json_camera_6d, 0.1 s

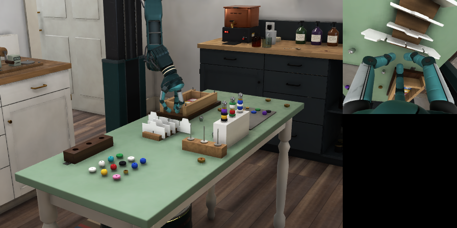R 11 -23 1888, 5 92 39, -66 -26 70, 23, tips 0 -20 153, 17 10 153, -17 10 153. Base. Camera 644, -2 -95 -30
{"arm": {"position": [0.011, -0.023, 1.888], "rotation": [-0.750, 0.297, -0.591, -0.660, -0.262, 0.705], "gripper": 0.023, "thumb": [0.000, -0.020, 0.153], "index": [0.017, 0.010, 0.153], "middle": [-0.017, 0.010, 0.153]}, "base": [0.000, 0.000, 0.000]}

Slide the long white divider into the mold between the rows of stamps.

{"arm": {"position": [-0.007, -0.016, 1.879], "rotation": [-0.878, 0.235, -0.416, -0.473, -0.301, 0.828], "gripper": 0.023, "thumb": [0.000, -0.019, 0.153], "index": [0.017, 0.010, 0.153], "middle": [-0.017, 0.010, 0.153]}, "base": [0.000, 0.000, 0.000]}
